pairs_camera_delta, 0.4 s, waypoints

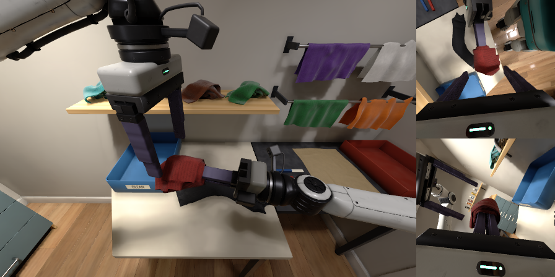R -52 75 328, -97 -14 19, 8 57 82, 4. L -82 23 291, 0 79 61, -23 60 -77, 105. Base. Head 0 38. Camera 576, 0 -79 -61

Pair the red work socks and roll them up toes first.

R: position x=+0 y=+0 z=+0 rotation rx=-0.1 ry=+0.0 rz=+0.0 | L: position x=+2 y=+64 z=+50 rotation rx=+0.0 ry=+0.3 rz=+0.2
